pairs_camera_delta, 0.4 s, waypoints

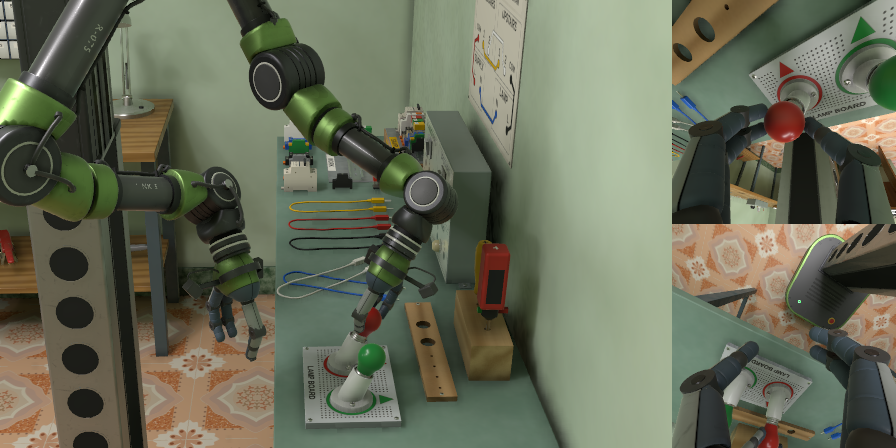R -154 184 1479, -2 91 42, -61 -34 71, 56, tips 0 -37 145, 12 36 146, -12 36 147. L 55 155 1568, -26 74 62, -53 43 -74, 37, tips 0 29 145, 12 -26 146, -12 -25 146. Base. Camera 906, 1 -91 -42

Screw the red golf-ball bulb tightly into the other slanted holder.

R: position x=+0 y=+0 z=+0 rotation rx=-0.1 ry=+0.0 rz=+0.0 grip=+1 thumb thumb_x=+0 thumb_y=+0 thumb_z=+0 index index_x=+0 index_y=+0 index_z=+0 middle middle_x=+0 middle_y=+0 middle_z=+0 | L: position x=+1 y=+1 z=+4 rotation rx=-24.0 ry=+48.6 rz=+20.7 grip=-15 thumb thumb_x=+0 thumb_y=-14 thumb_z=-4 index index_x=+0 index_y=+9 index_z=-2 middle middle_x=+0 middle_y=+9 middle_z=-2 | base forward=+0 left=+0 turn_left=+0.0
